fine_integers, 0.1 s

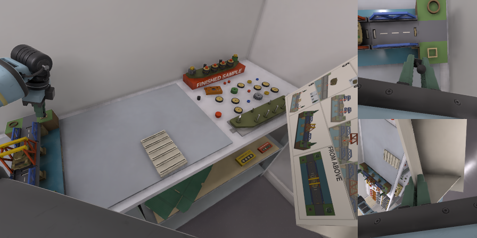R 479 -365 1256, 5 51 -86, -7 -86 -51, 3. L 435 630 981, -19 35 -92, 88 48 0, 14. Base. Head 15 46. Camera 139 21 1403, 67 18 -72, 26 -97 0
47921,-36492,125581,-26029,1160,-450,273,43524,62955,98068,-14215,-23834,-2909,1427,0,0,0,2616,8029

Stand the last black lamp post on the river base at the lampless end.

47926,-36499,125627,-25994,1158,-455,330,44044,63827,97967,-13458,-24217,-2752,969,14,-14,0,2621,8029
